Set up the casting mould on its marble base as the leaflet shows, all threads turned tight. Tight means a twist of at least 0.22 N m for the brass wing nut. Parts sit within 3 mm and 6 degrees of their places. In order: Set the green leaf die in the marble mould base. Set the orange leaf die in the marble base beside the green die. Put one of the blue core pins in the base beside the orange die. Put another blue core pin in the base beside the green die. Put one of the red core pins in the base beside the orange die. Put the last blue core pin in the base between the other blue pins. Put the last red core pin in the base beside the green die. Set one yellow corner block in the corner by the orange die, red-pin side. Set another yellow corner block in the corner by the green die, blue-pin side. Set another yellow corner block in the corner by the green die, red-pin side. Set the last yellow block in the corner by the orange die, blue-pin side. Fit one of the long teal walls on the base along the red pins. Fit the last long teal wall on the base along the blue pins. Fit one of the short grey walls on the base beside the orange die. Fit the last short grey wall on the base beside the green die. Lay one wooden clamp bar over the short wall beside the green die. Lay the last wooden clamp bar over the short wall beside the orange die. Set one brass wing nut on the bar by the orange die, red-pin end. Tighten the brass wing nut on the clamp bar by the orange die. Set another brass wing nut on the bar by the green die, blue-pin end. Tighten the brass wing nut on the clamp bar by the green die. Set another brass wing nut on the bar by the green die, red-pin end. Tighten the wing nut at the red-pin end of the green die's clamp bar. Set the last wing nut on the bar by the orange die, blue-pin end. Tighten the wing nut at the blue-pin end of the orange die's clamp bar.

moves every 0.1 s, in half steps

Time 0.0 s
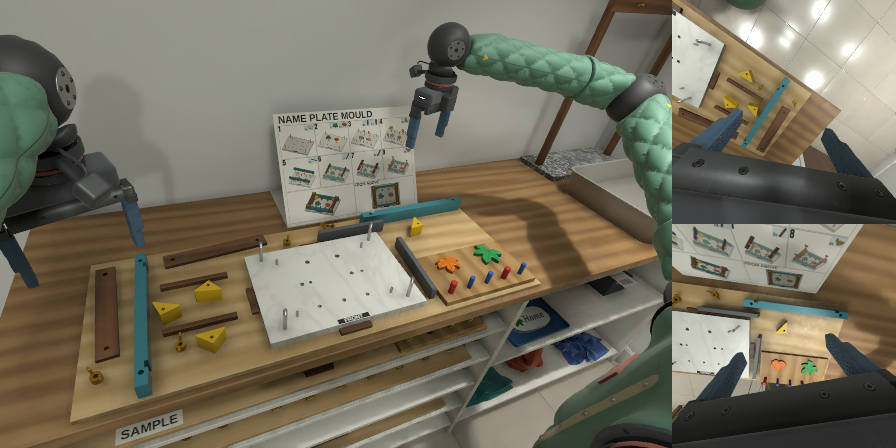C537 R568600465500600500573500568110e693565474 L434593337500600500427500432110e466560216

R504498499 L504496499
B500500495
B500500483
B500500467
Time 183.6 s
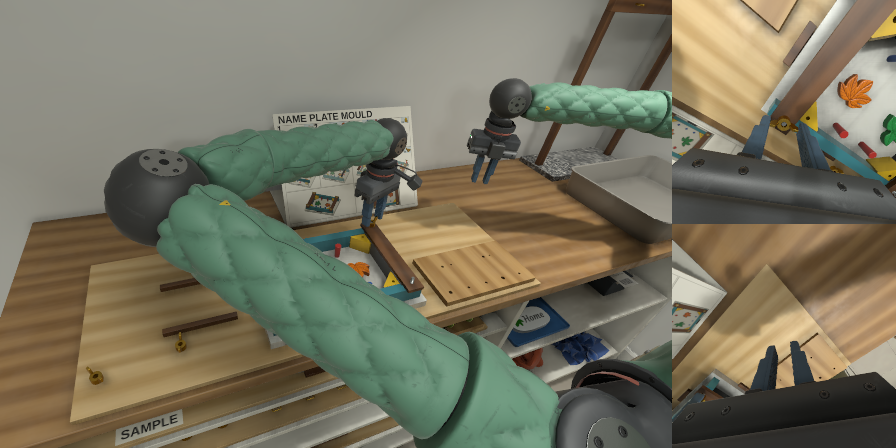C537 R610624463500600500599500487019e736570452 L540643437501600500430500429038e459570341

hold
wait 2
L502496499500546500500
L502496499500592500500e500522515
L502496499500610500500
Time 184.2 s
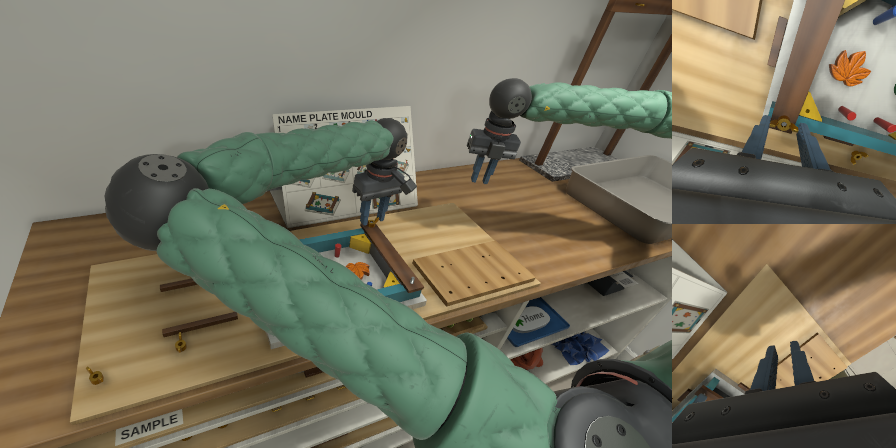C537 R610624463500600500599500487019e736570452 L540643437500600499406500465038e458572342

L502496499500614500500e499522512
L502496499501612498500
L502496499501614498500e499520510
L502496499501610498500
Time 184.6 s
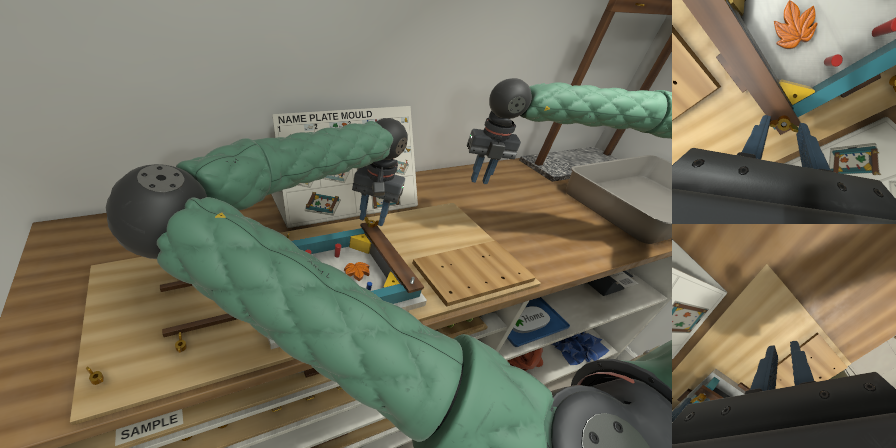C537 R610624463500600500599500487019e736570452 L540643437500600499412500547038e457576342

L502496499501602498510e499520510
L502496499501564498508
L502496499501524498500
hold
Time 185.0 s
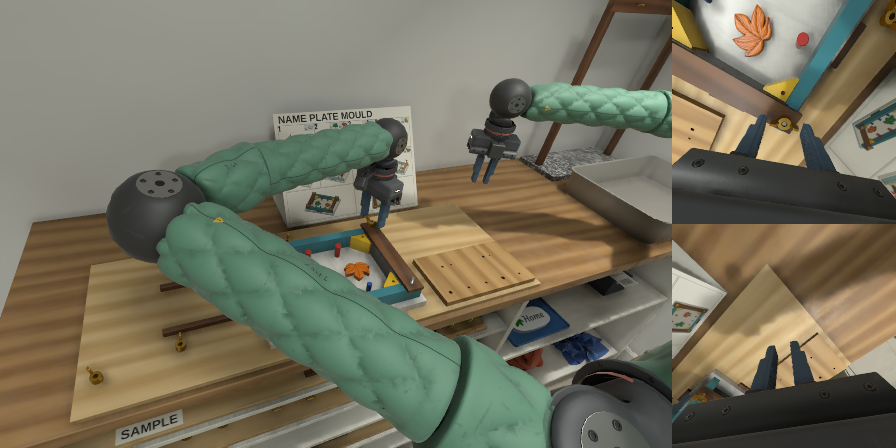C537 R610624463500600500599500487019e736570452 L540643437501600500436501577046e457578342

L504498499500500500500
L516500510
L528500520
L526498517501500502500
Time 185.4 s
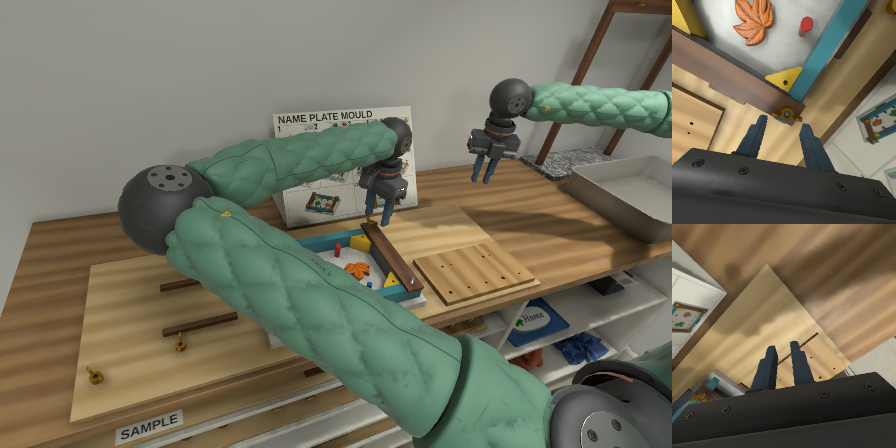C537 R610624464500600500599500487019e736570452 L543643440500600499436501577046e459578346

L514498510
L506496502
hold
L501496498500500500460
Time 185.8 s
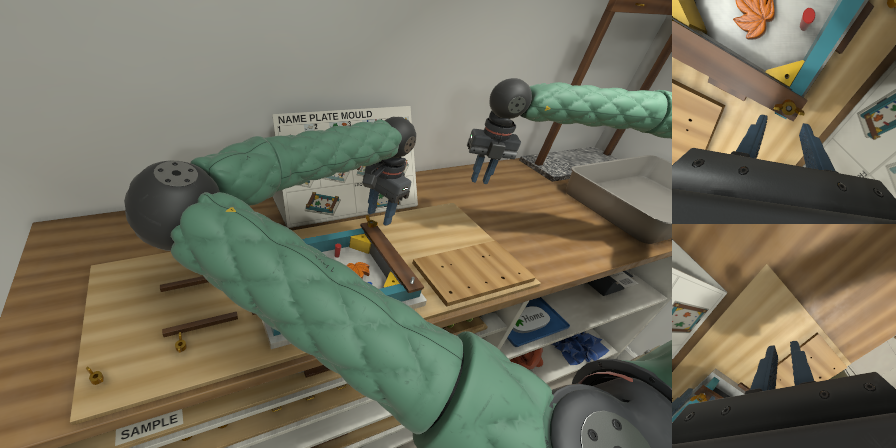C537 R610624463500600500599500487019e736570452 L544643441499600500436500577046e460577348

L501498498500500500460
L502498499500500500460
hold
hold
hold
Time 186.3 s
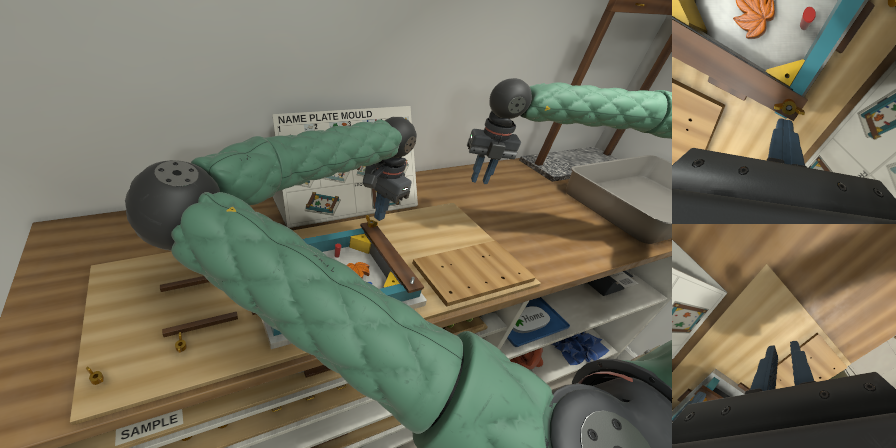C537 R610624464500600500599500487019e736570452 L545643441499600500436500577000e460577348

L502498494500498500500
L507498473500492500500e497500495
L508498453500488500500e491498481
L487496449500486500500e482504466
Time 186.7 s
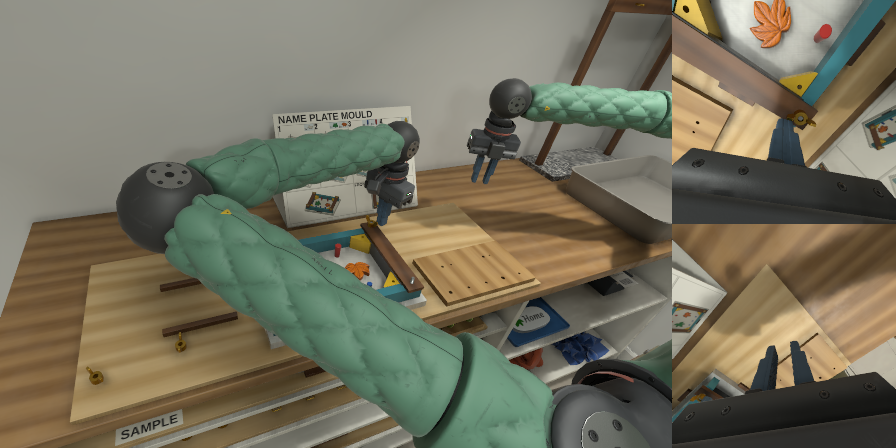C537 R610624463500600500599500487019e736570452 L545643434499600500432500573000e459577345

L463496459500484500500e476512456
L448496484500482500500e479516463
L446498510500484500500e490512483
L461498539500484500500e505504514
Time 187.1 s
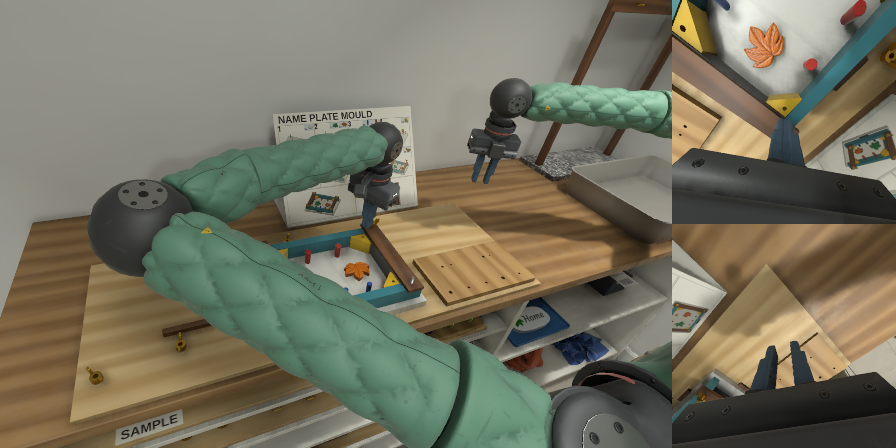C537 R610624463500600500599500487019e736570452 L535643433500600500423500564000e454578337

L484498554500484500500
L517498552500484500500
L543498540499484502500
L557496513501484502500
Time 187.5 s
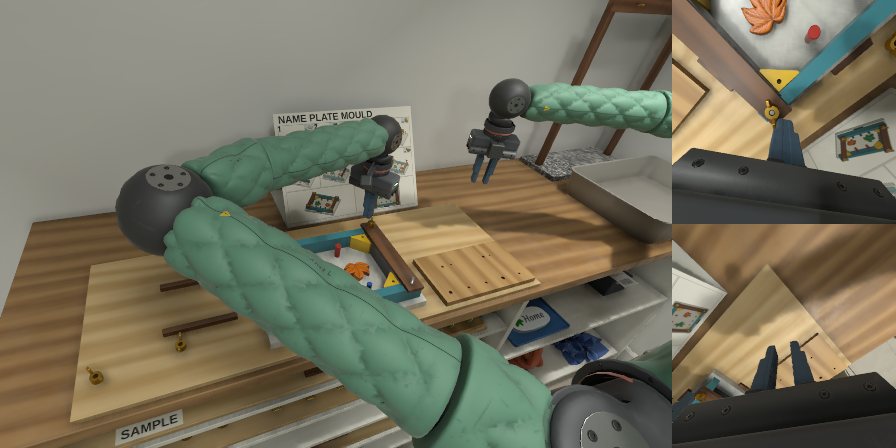C537 R610624464500600500599500487019e736570452 L539643443500600499416500554000e458577345

L557496482502484501500e517492529
L540496457502484499500e503494503
L517496443500484500500e489502480
L484498444500484500500e481508464
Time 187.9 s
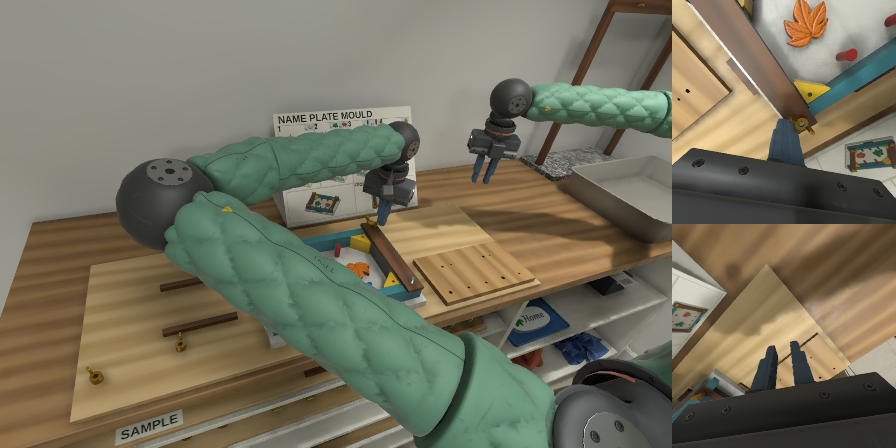C537 R610624463499600500599501487019e736570452 L545643434499600500410499544000e459575345

L459498458500484500500e478510457
L446498486498484499500e480516466
L446498515498484499500e491514487
L464498542500484500500e506508518
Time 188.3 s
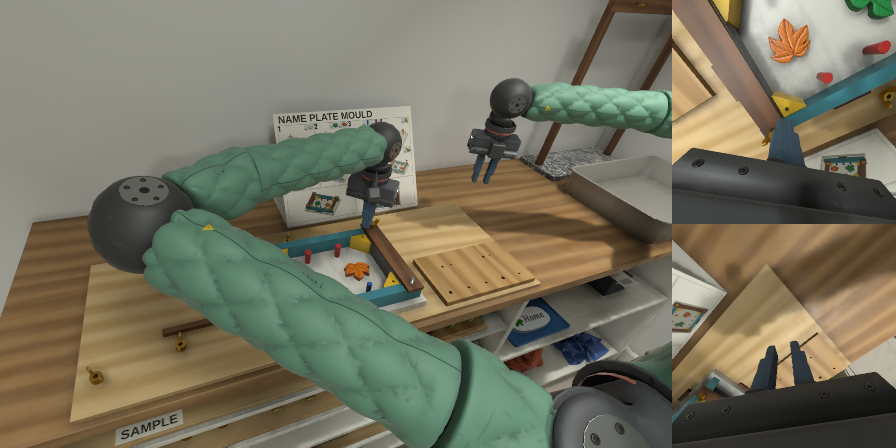C537 R610624463500600500599500487019e736570452 L535643434500600500406500533000e455577337

L488498555500484500500e518500542
L520498551500484500500e526496557
L544498537502484501500e530496560
L560496510502484501500e528492551
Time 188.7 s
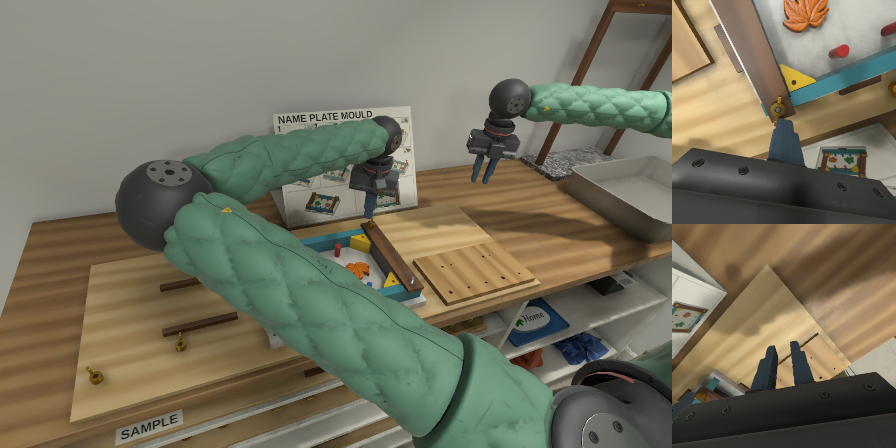C537 R610624464500600500599500487019e736570452 L538644443500600499403500523000e459576345

L557496482502484501500
L541496455500484500500
L513498441500484500500
L481498447500484500500
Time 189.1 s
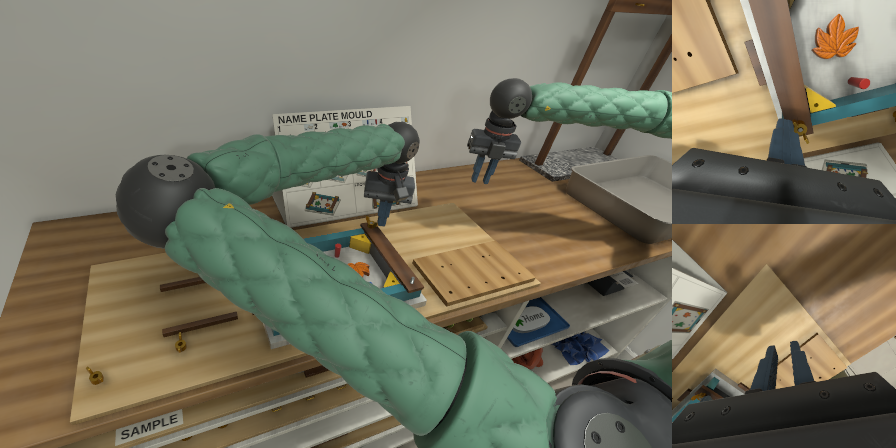C537 R610624464499600500599501487019e736570452 L546644436499600500401499511000e459574345

L457498458500484500500
L445496488500484500500e482510466
L446498517500484500500e493506488
L464498542498484499500e507502519
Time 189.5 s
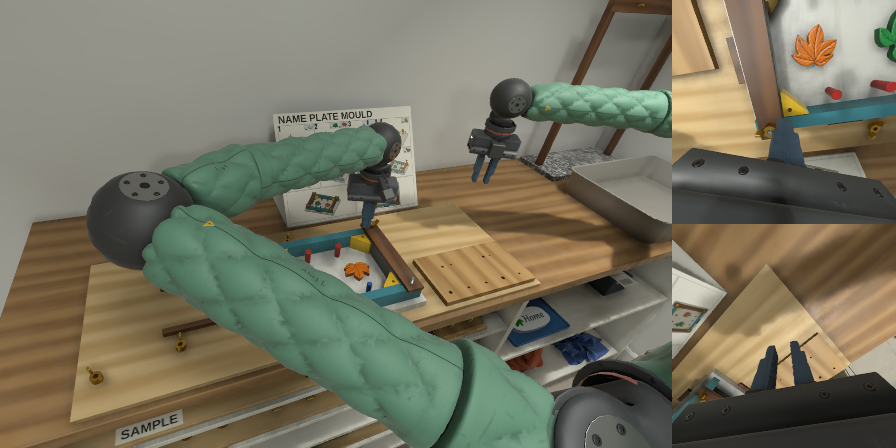C537 R610624463500600500599500487019e736570452 L534644434500600500400500497000e455575336

L492498554500484500500
L522498551499484502500
L547498535499484502500
L559496505502486501500
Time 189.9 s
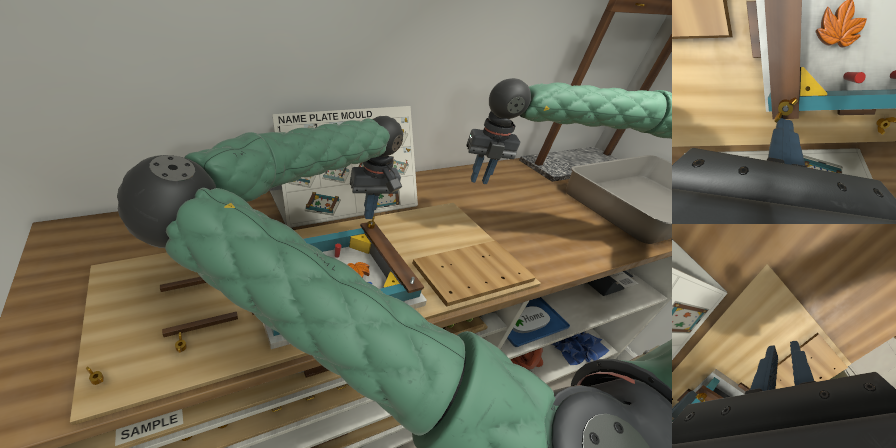C537 R610624464500600500599500487019e736570452 L540644443500600499401499485000e460574345

L556496478502484501500
L535496453502484501500e501494498
L509496442501484498500e490496477
L479496447501484498500
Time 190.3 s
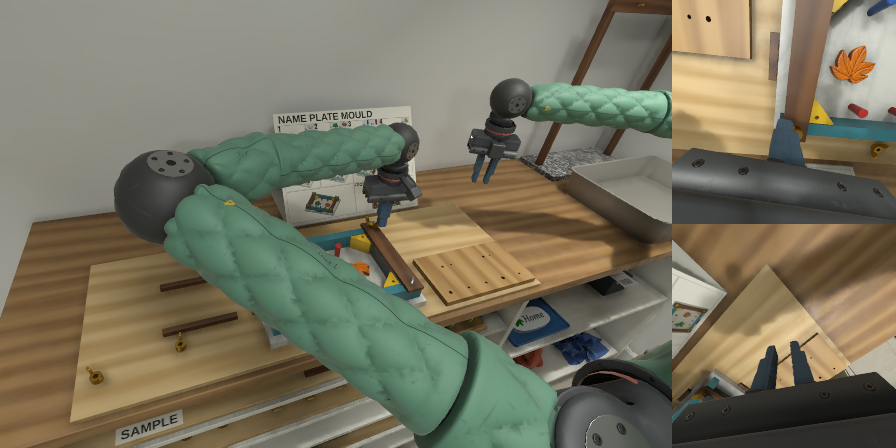C537 R610624463499600500599501487019e736570452 L545644434500600500404500474000e459572344

L456498463500484500500
L444500491498484499500
L447500519498484499500
L470498542499484502500
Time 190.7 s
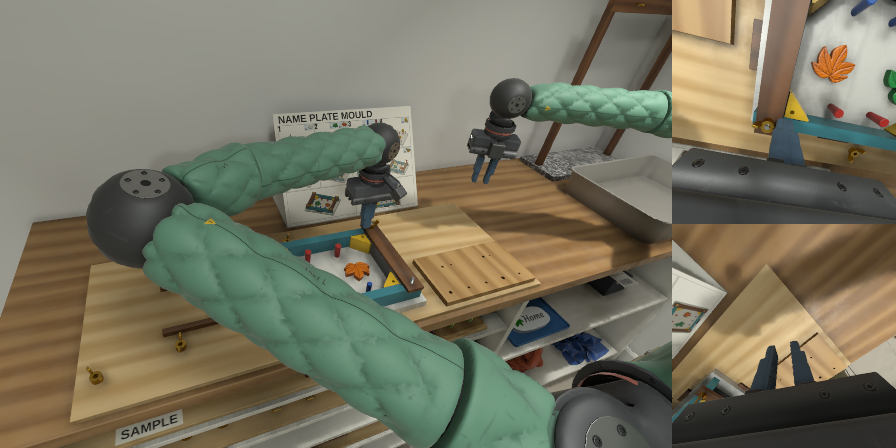C537 R610624463500600500599500487019e736570452 L534644434500600500407500462000e455574336

L495498550499486502500e518498542
L505498536e517496538
L505496512502496501500
L502496499502498501500
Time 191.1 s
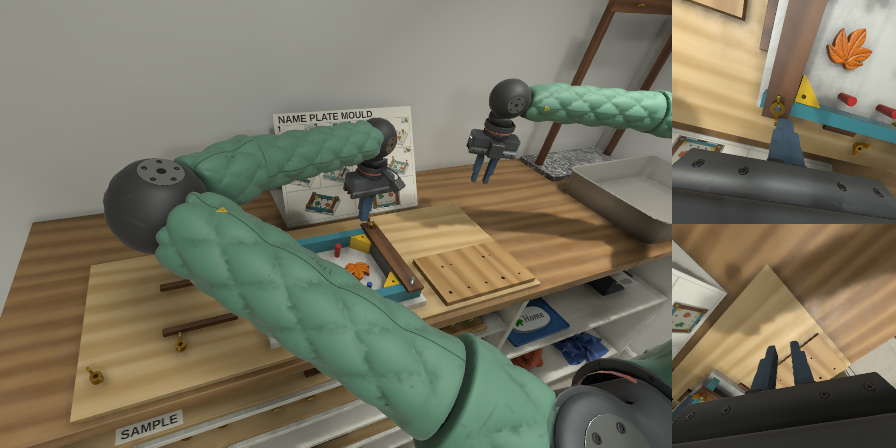C537 R610624464500600500599500487019e736570452 L534644440500600500410500457000e458573341

hold
L501496496500502500500
L502490494500504500500
L504482493500508500529
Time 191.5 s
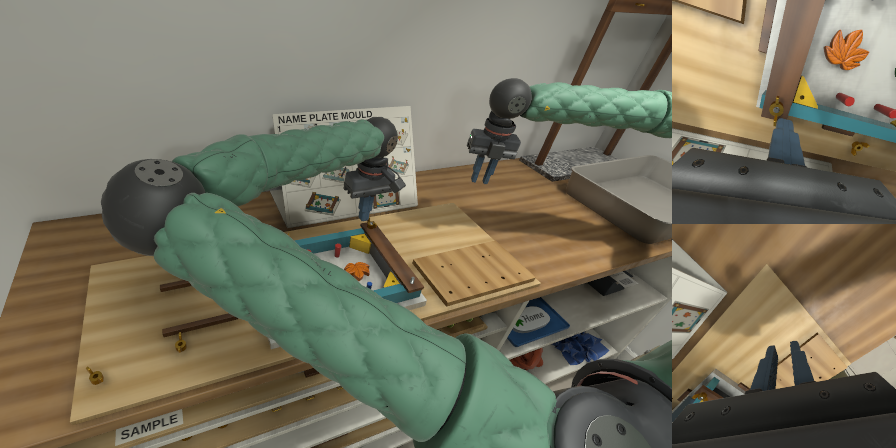C537 R610624463500600500599500487019e736570452 L534643440500600500409500458000e457573341

L513482489500522500500
L522486487500534500500
L526494488500526500500
L523500490
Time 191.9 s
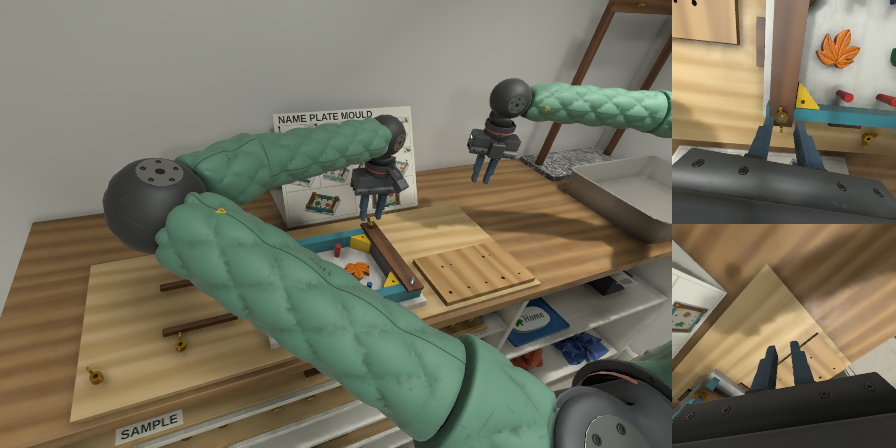C537 R610624463500600500599500487019e736570452 L539641438500600500403500475029e458573341

L514512493500502500500e505504514
L505520497
L501520498
L501516498500500500471
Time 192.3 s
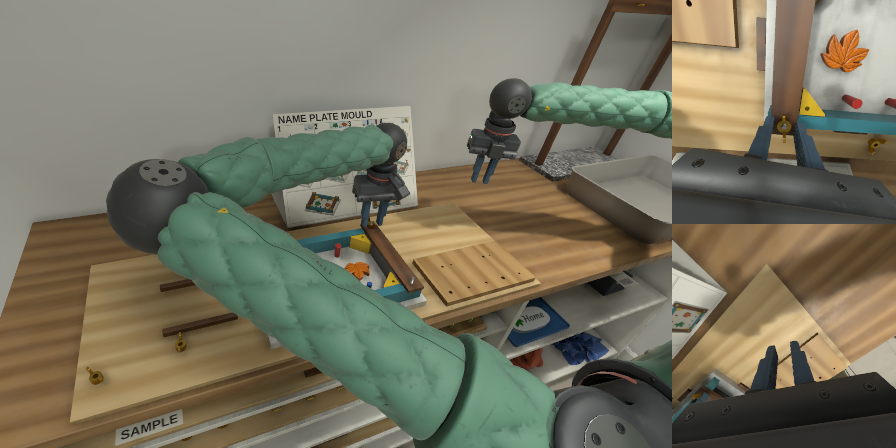C537 R610624464500600500599500487019e736570452 L540646437500600500403500476029e458574342

L501508498
hold
hold
L502498499500508500500
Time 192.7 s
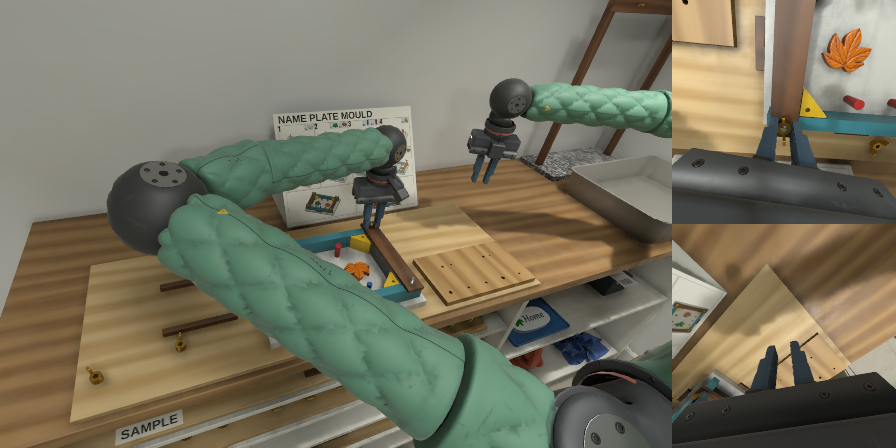C537 R610624463500600500599500487019e736570452 L540647437500600500403500477017e458575342

L502498499500546500500
L502498501500586500500e499518510
L502498501500606500500e501514511
L502498499500614500500
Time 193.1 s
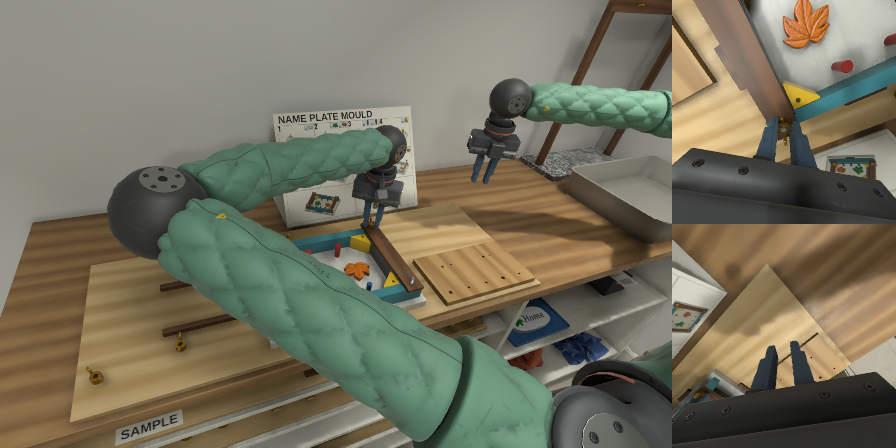C537 R610624463500600500599500487019e736570452 L540647437500600500408500538017e457577343

L502498499500612500500e499520510
L502498499500612500500
L502498499501610498500e500518508
L502498499501612498500
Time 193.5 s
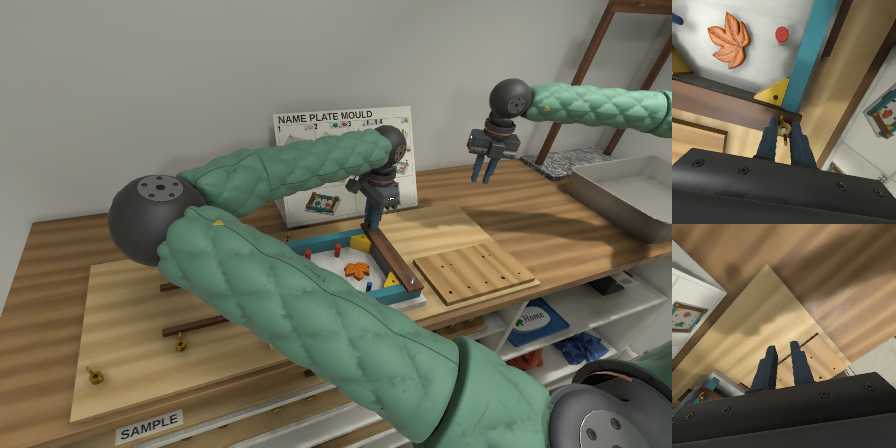C537 R610624463500600500599500487019e736570452 L539647437500600500466500594017e457580343

L502498499500614500500e501518511
L502498499500606500500
L502498499500568500500
hold
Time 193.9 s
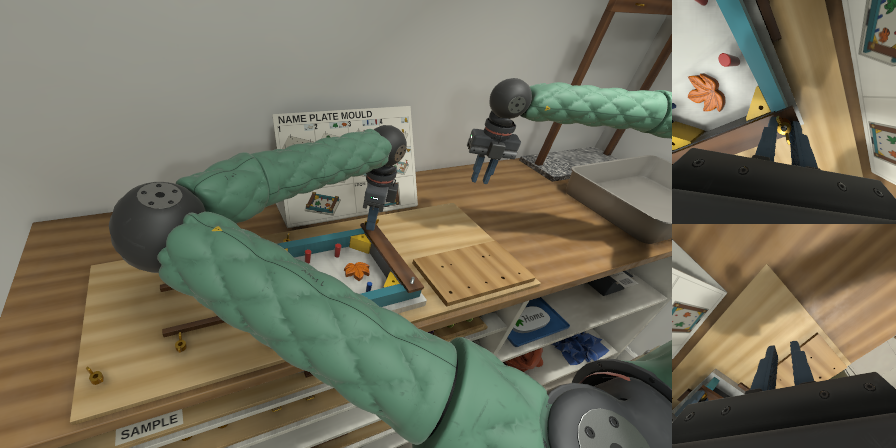C537 R610624463500600500599500487019e736570452 L540647437500600500524500597018e456583343

hold
hold
L502498499500502500513
hold
hold
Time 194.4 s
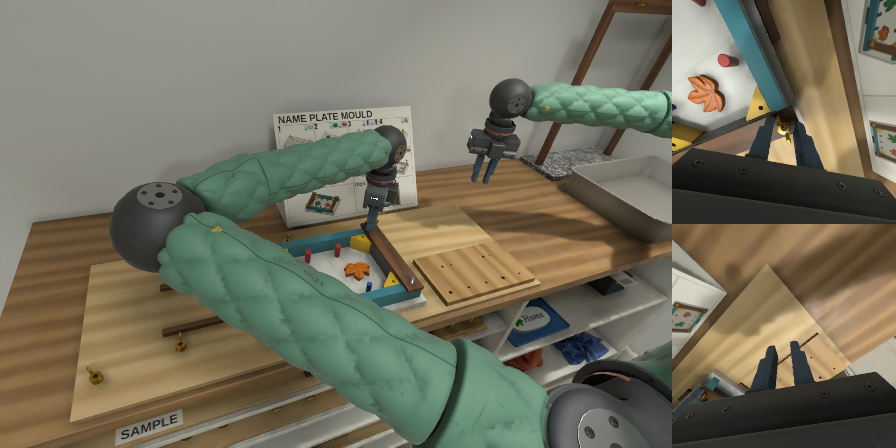C537 R610624463500600500599500487019e736570452 L540647437500600500525500597031e456583343

hold
L499486496500502500522
L496468493500500500500
L484450483500494500500e498480485
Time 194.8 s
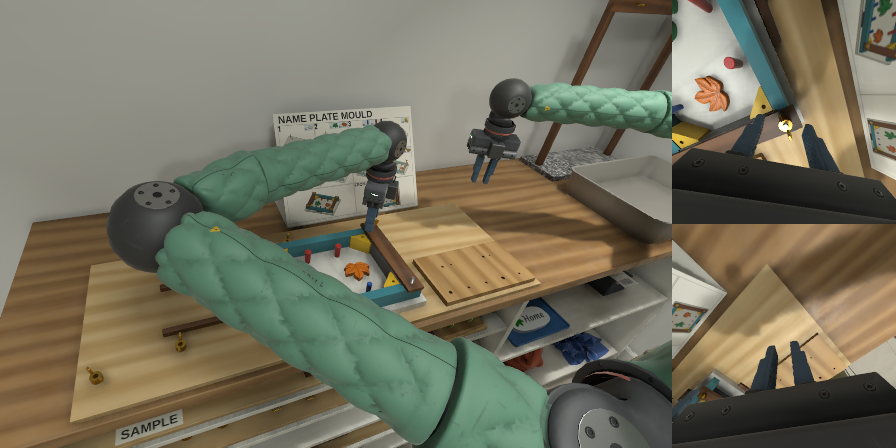C537 R610624464500600500599500487019e736570452 L539643436500600500525500597053e456582342

L466438470500488500500
L446440453500484500500
L431456440500480500500
L424472434500476500500e471508414
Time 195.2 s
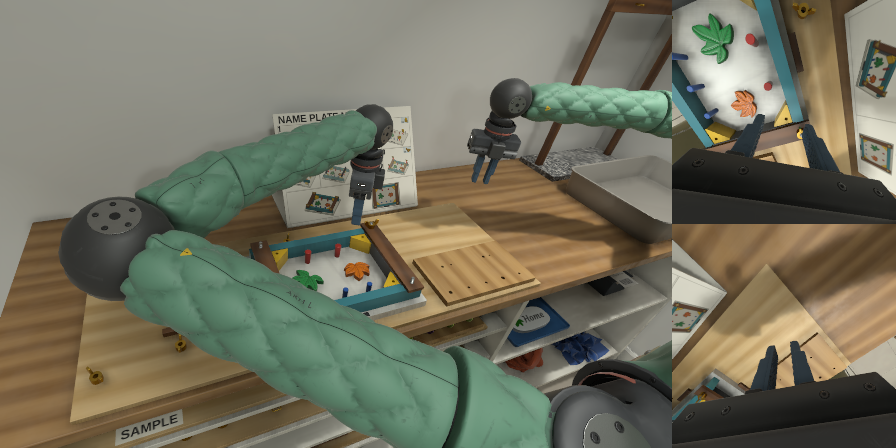C537 R610624463500600500599500487019e736570452 L526632426500600500512500599053e451579328

L417484430500474500500
L419492431499474502500
L419498431499474502500
L422502434500476500500e484524411
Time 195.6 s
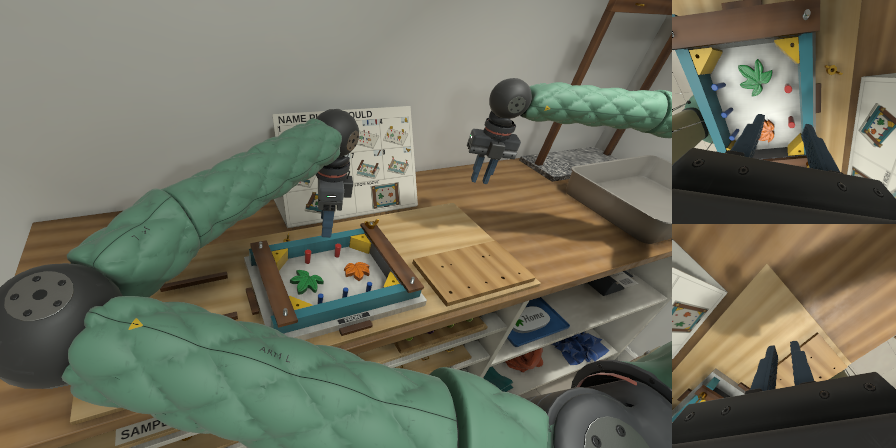C537 R610624463500600500599500487019e736570452 L508631411500600500493500600053e445584305

L422504434498476499500
L421506431498474499500
L421510431499474502500
L421512431499474502500
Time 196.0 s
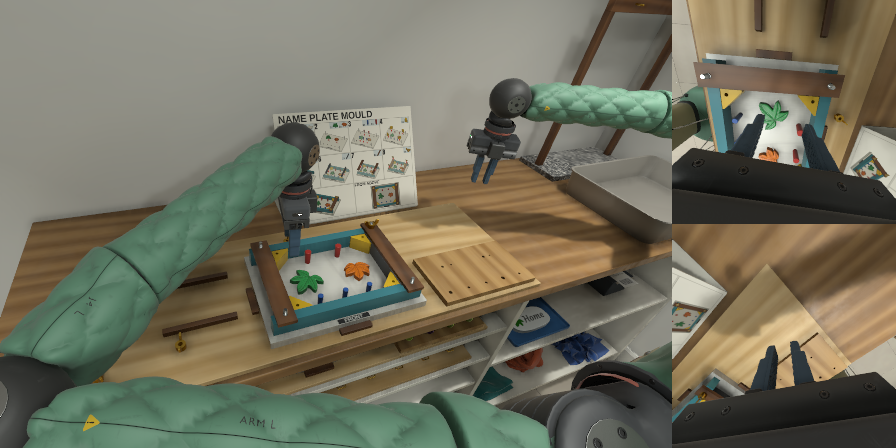C537 R610624463500600500599500487019e736570452 L491634397500600500474500597053e443591283

L421512431500476500500
L421512431500476500500
L422514434499476502500
L422514434499474502500
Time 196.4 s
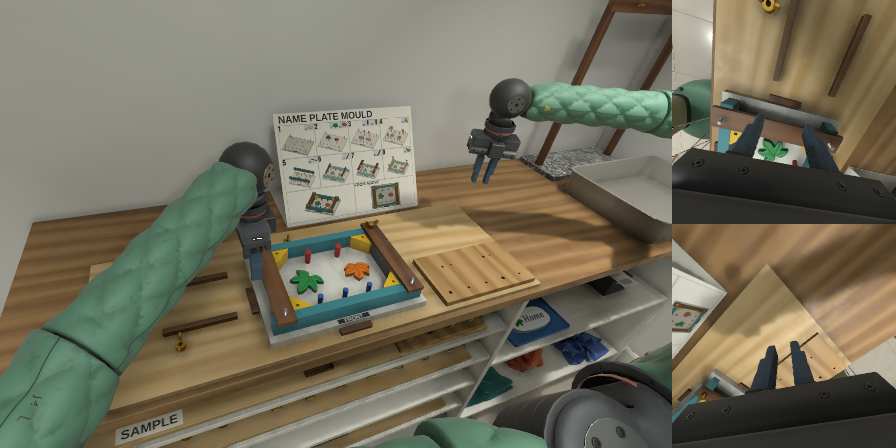C537 R610624463500600500599500487019e736570452 L473637382500600500457500590053e444600262

L422514434499474502500
L421514431500474500500
L421516431500476500500
L420514433499476502500
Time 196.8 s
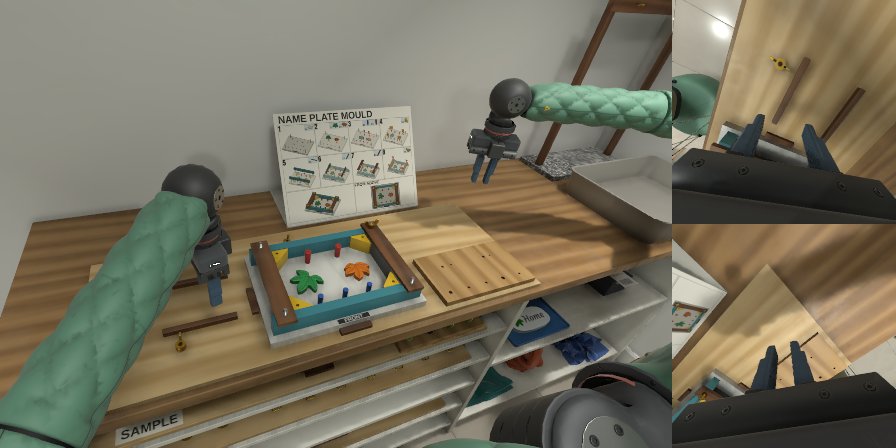C537 R610624463500600500599500487019e736570452 L456641368500600500441500580053e449607245

Re493504504 L421514431499474502500e521530445
L421514431500474500500e522532450
L422514434500476500500
L419516431499476502500
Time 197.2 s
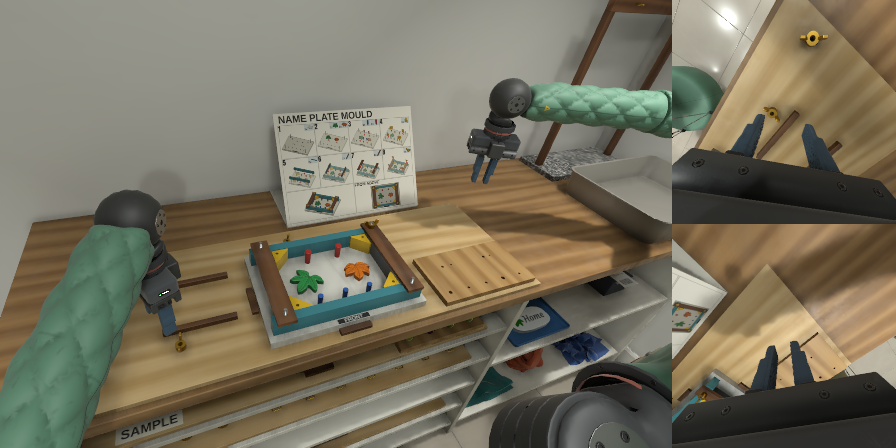C537 R610624463500600500599500487019e736570452 L438645353500600500426500568053e454614231

L421514431499476502500
L426512437499476502500e516516471
L429512440500476500500e515518473
L440510447500480500500
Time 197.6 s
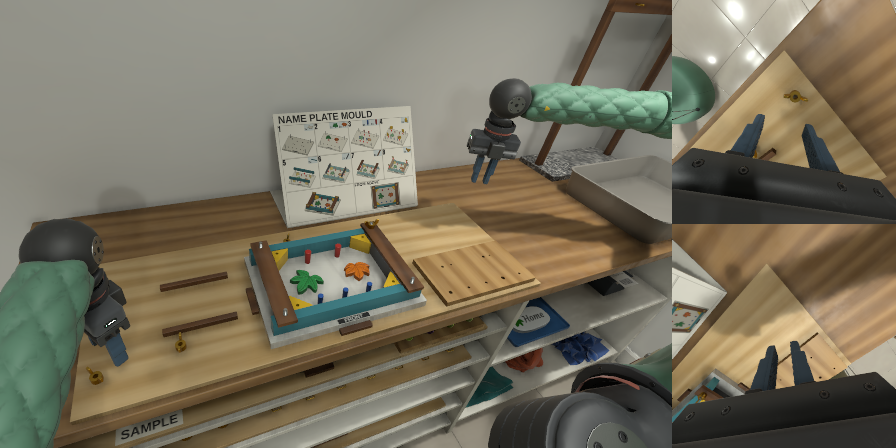C537 R610624463500600500599500487019e736571452 L422649339501600500416500554053e459619222

L458506462499486502500
L479502478499492502500
L492498492
hold
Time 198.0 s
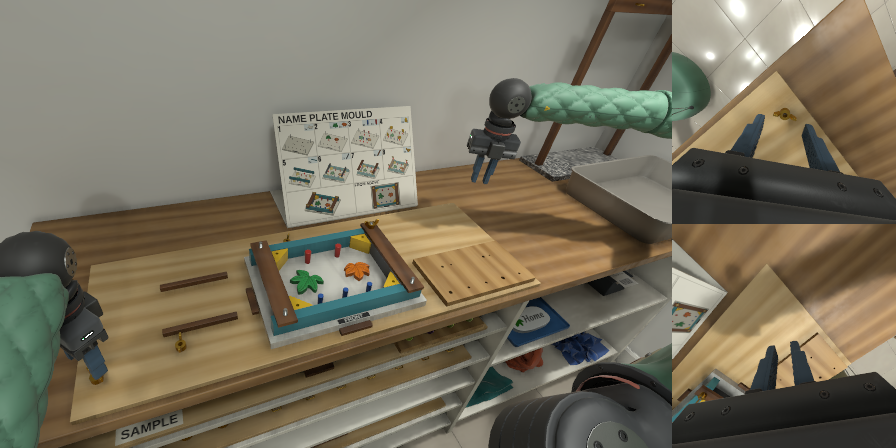C537 R610624463500600500599500487019e736570452 L417650336500600500413500549053e461620219

hold
hold
hold
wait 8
L502514501498502499500
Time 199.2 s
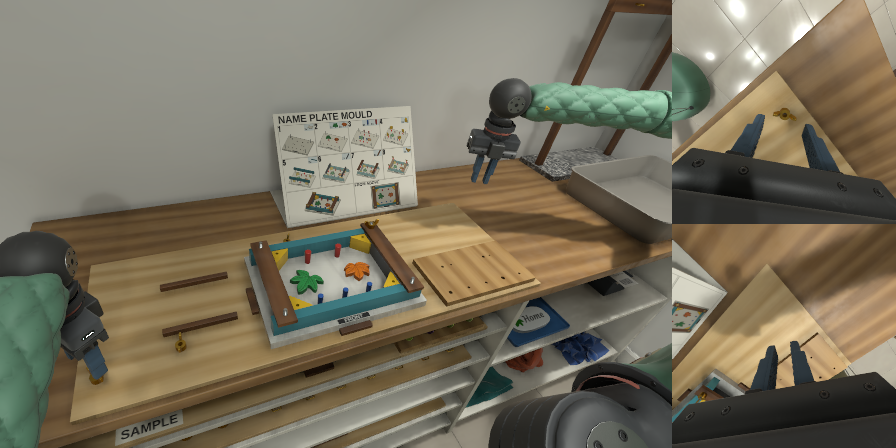C537 R610624463500600500599500487019e736570452 L417650336500600500413500549053e461620219

L501534502
L501540502500502500500
L502536501e499504502
L502520499
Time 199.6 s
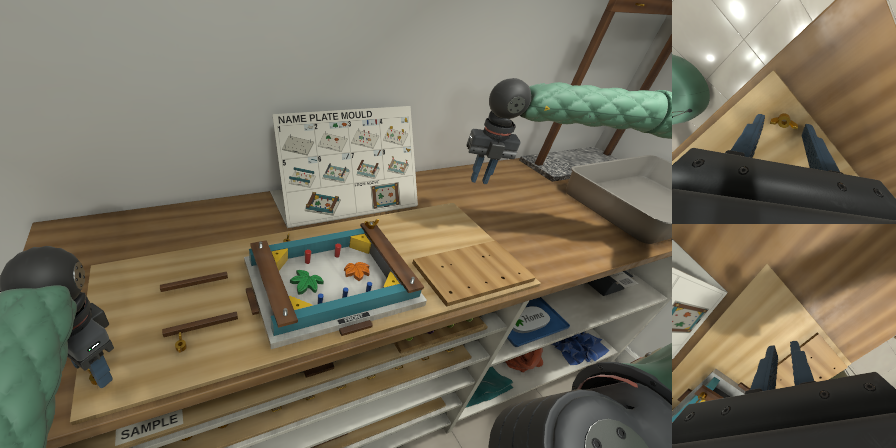C537 R610624463500600500599500487019e736570452 L417657336500600499414501550053e461620219

hold
hold
L502496499500500500460
L502496499500500500460
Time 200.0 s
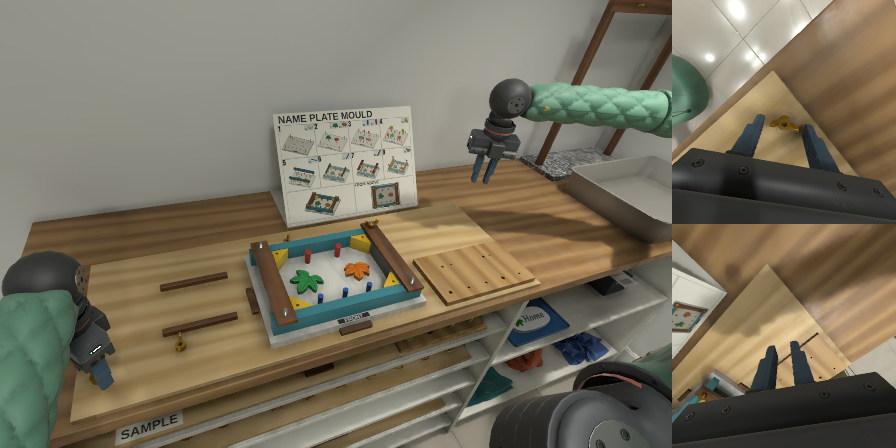C537 R610624463500600500599500487019e736570452 L417659336500600500414500551050e461620219

L502496499500500500460
L502496499500500500490
L502496499500500500490
L502496499500500500490
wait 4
L510478503500496500500
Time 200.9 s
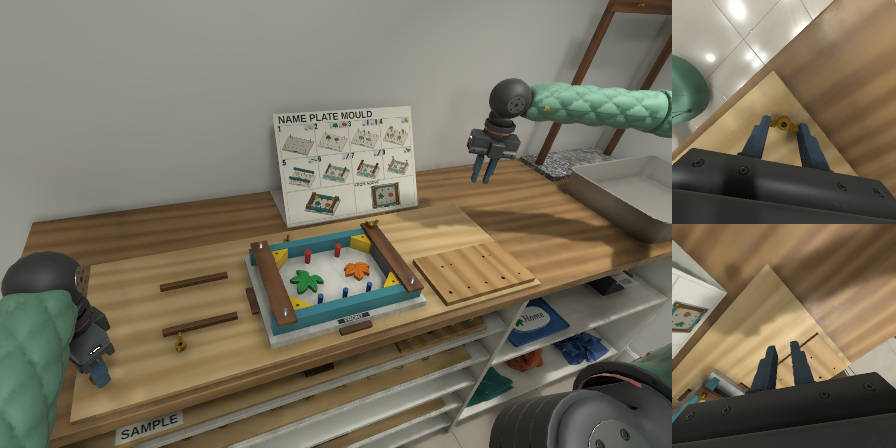C537 R610624463500600500599500487019e736570452 L417659336500600499414501551038e461620219

L523462508500490500500
L549454517499478502500
L574456526499466502500
L589462530500458500500e488498522
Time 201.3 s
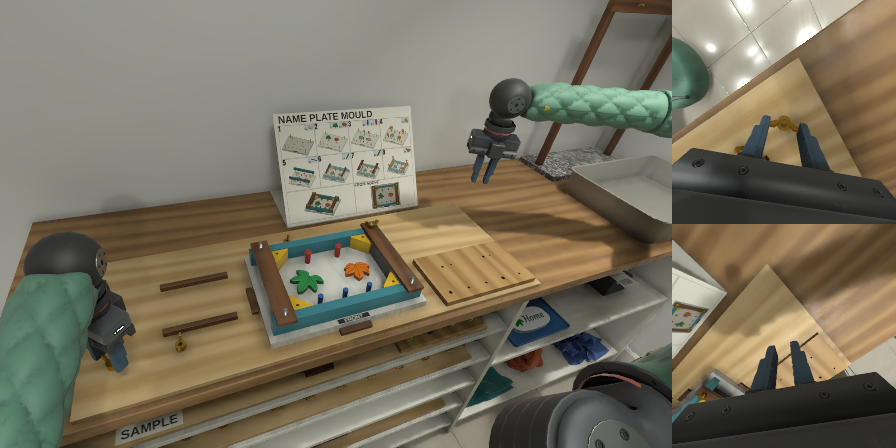C537 R610624463500600500599500487019e736570452 L426652340499600499407500536038e460619220

L597468534501454498500
L597474534501454498500
L602478535501452498500
L602476535500452500500e479486534
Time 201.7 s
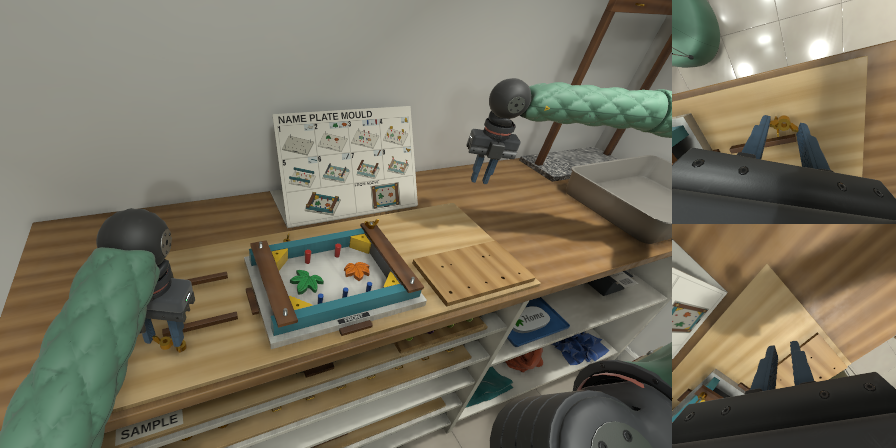C537 R610624463500600500599500487019e736570452 L447646347500600499400500502038e458617224

L600476535500452500500
L600476535501452498500
L602476535501452498500
L602478535501452498500
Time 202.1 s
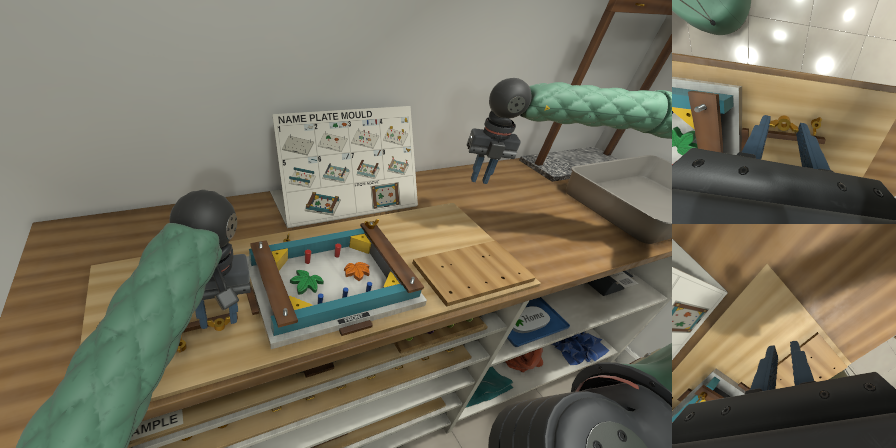C537 R610624463500600500599500487019e736570452 L468642355500600499406500467038e453613233

L600478535501452498500
L597478534500454500500
L587482529500458500500
L565494521501470498500
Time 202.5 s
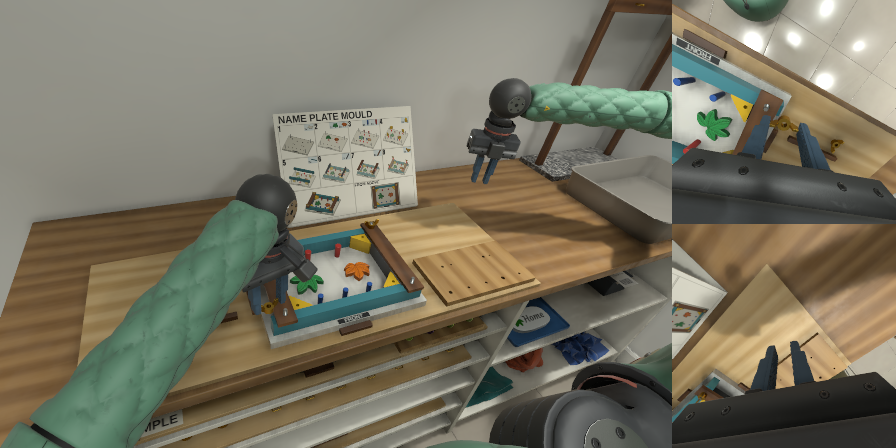C537 R610624463500600500599500487019e736570452 L486638362500600499420500440038e449607246

L542500513502480499500
L521500506
L506498500500498500500
hold
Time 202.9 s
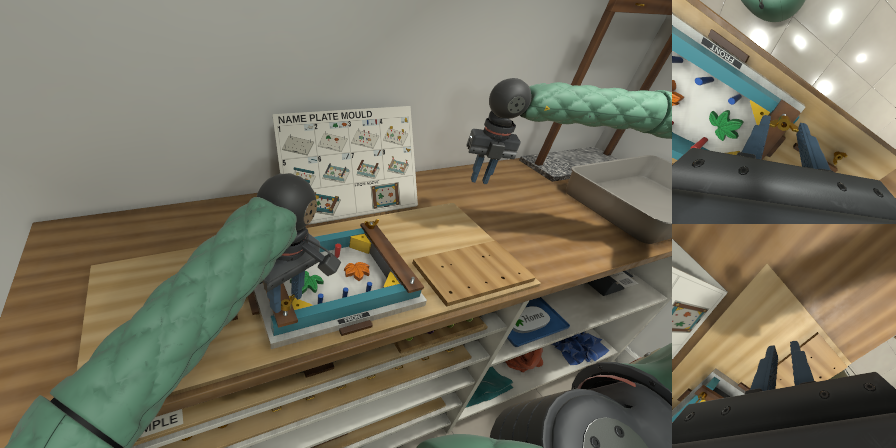C537 R610624463500600500599500487019e736570452 L494639364501600500428501430038e447606249

hold
hold
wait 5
L502498501
L502502501502498501500
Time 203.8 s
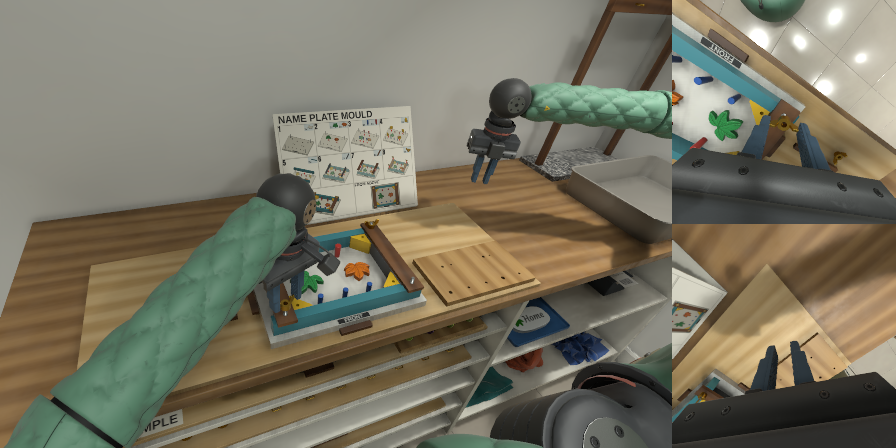C537 R610624463500600500599500487019e736570452 L494639364501600500428500431038e447606249

L502506501501496502500
L502508499
L504508499
L502506499
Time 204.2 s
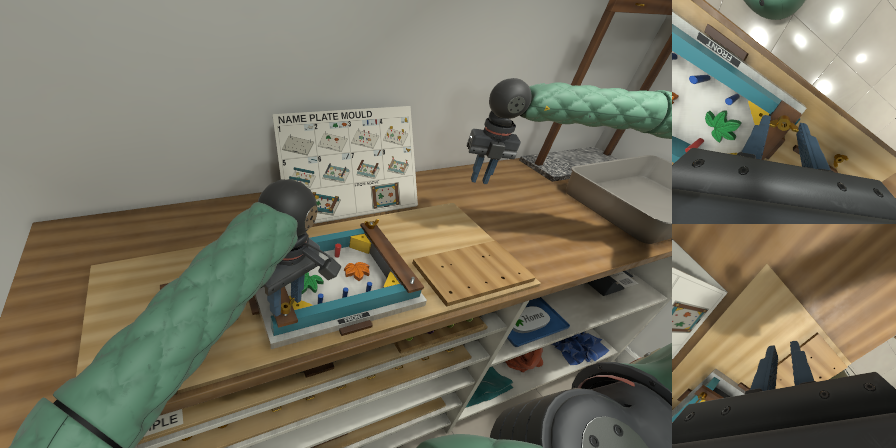C537 R610624463500600500599500487019e736570452 L494642365500600500429500429038e448606249

L502506499
L502506499
L502504499
L502496499
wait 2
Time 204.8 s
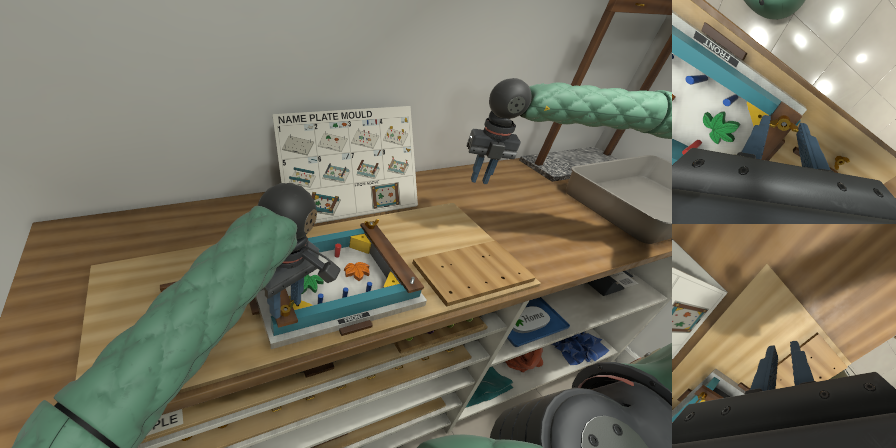C537 R610624463500600500599500487019e736570452 L494643364500600500429500429038e448606248

hold
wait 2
L502496499500546500500
L502496499500592500500
L502496499500610500500
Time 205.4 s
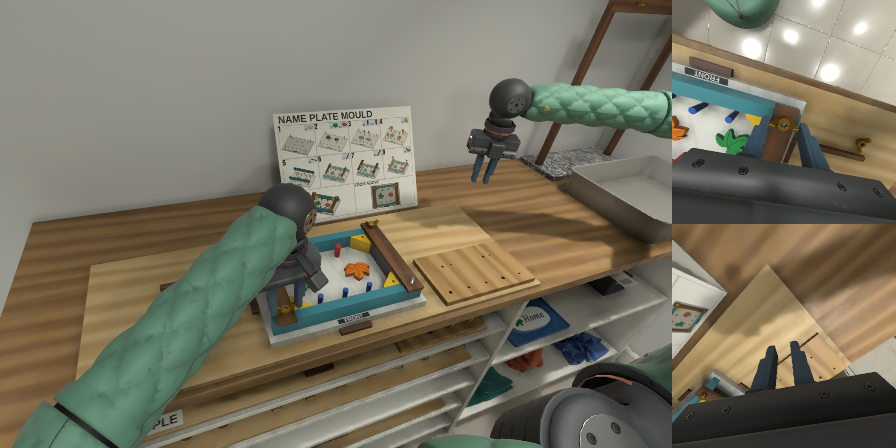C537 R610624463500600500599500487019e736570452 L494643364500600500406500466038e448606248

L502496499500612500500
L502496499500612500500
L502496499500612500500
L504496499500610500500
